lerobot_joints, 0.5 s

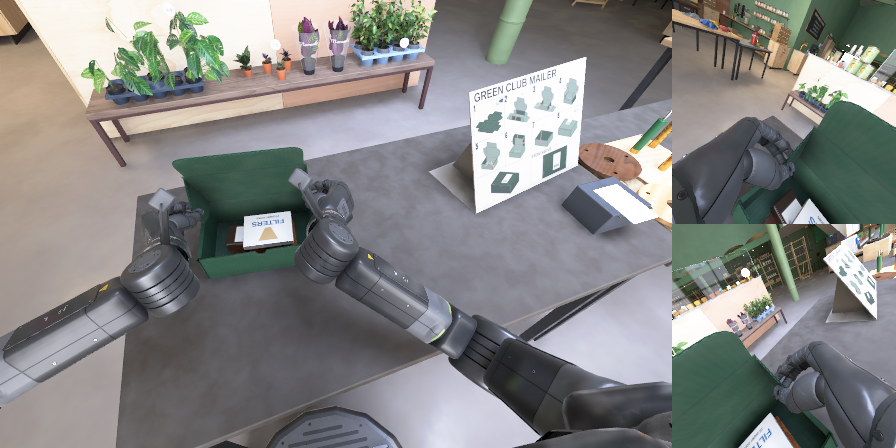R joints 30 12 -49 113 -27 -87 125, 530 -44 159, 74 44 -51, 52 -86 1, 2, tips 16 39 124, 24 57 126, 6 54 126, -10 43 56, -22 42 51. L joints 43 45 -63 123 -8 -86 149, 521 189 156, 77 -38 -51, -45 -89 -1, 2, tips 16 -38 124, 24 -57 126, 5 -53 125, -10 -43 56, -22 -41 51. Torso joints 290. Base. Head -10 48. Camera 86 -13 596, 63 -12 -77, -17 -98 1
{"right_j1.pos": 30.4, "right_j2.pos": 11.9, "right_j3.pos": -48.7, "right_j4.pos": 112.9, "right_j5.pos": -26.9, "right_j6.pos": -86.7, "right_j7.pos": 125.2, "right_grip.pos": 2, "right_thumb_x.pos": 15.6, "right_thumb_y.pos": 38.9, "right_thumb_z.pos": 123.7, "right_index_x.pos": 24.3, "right_index_y.pos": 57.2, "right_index_z.pos": 126.3, "right_middle_x.pos": 5.6, "right_middle_y.pos": 54.4, "right_middle_z.pos": 126.0, "right_ring_x.pos": -10.4, "right_ring_y.pos": 43.1, "right_ring_z.pos": 55.6, "right_little_x.pos": -22.0, "right_little_y.pos": 41.9, "right_little_z.pos": 50.8, "left_j1.pos": 43.2, "left_j2.pos": 45.5, "left_j3.pos": -62.9, "left_j4.pos": 123.2, "left_j5.pos": -8.4, "left_j6.pos": -85.8, "left_j7.pos": 149.3, "left_grip.pos": 2, "left_thumb_x.pos": 15.9, "left_thumb_y.pos": -38.2, "left_thumb_z.pos": 123.7, "left_index_x.pos": 23.8, "left_index_y.pos": -56.9, "left_index_z.pos": 126.0, "left_middle_x.pos": 5.4, "left_middle_y.pos": -53.1, "left_middle_z.pos": 125.1, "left_ring_x.pos": -10.4, "left_ring_y.pos": -43.1, "left_ring_z.pos": 55.7, "left_little_x.pos": -22.0, "left_little_y.pos": -41.2, "left_little_z.pos": 50.9, "t1.pos": 290.3, "forward.pos": 0.0, "left.pos": 0.0, "turn_left.pos": 0.0, "pan.pos": -10.0, "tilt.pos": 48.0}

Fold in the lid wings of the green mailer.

{"right_j1.pos": 23.7, "right_j2.pos": 14.6, "right_j3.pos": -49.6, "right_j4.pos": 112.6, "right_j5.pos": -30.6, "right_j6.pos": -78.2, "right_j7.pos": 129.9, "right_grip.pos": 0, "right_thumb_x.pos": 15.8, "right_thumb_y.pos": 53.6, "right_thumb_z.pos": 117.9, "right_index_x.pos": 21.7, "right_index_y.pos": 45.1, "right_index_z.pos": 122.4, "right_middle_x.pos": 5.2, "right_middle_y.pos": 45.5, "right_middle_z.pos": 121.6, "right_ring_x.pos": -10.6, "right_ring_y.pos": 43.5, "right_ring_z.pos": 55.3, "right_little_x.pos": -21.6, "right_little_y.pos": 41.8, "right_little_z.pos": 50.8, "left_j1.pos": 37.6, "left_j2.pos": 47.5, "left_j3.pos": -66.1, "left_j4.pos": 122.2, "left_j5.pos": -16.2, "left_j6.pos": -79.6, "left_j7.pos": 155.3, "left_grip.pos": 0, "left_thumb_x.pos": 15.3, "left_thumb_y.pos": -51.8, "left_thumb_z.pos": 118.8, "left_index_x.pos": 22.2, "left_index_y.pos": -46.2, "left_index_z.pos": 122.3, "left_middle_x.pos": 5.3, "left_middle_y.pos": -47.9, "left_middle_z.pos": 122.6, "left_ring_x.pos": -10.7, "left_ring_y.pos": -43.5, "left_ring_z.pos": 55.4, "left_little_x.pos": -22.1, "left_little_y.pos": -42.2, "left_little_z.pos": 50.9, "t1.pos": 289.6, "forward.pos": 0.1, "left.pos": 0.1, "turn_left.pos": 0.0, "pan.pos": -10.0, "tilt.pos": 48.0}
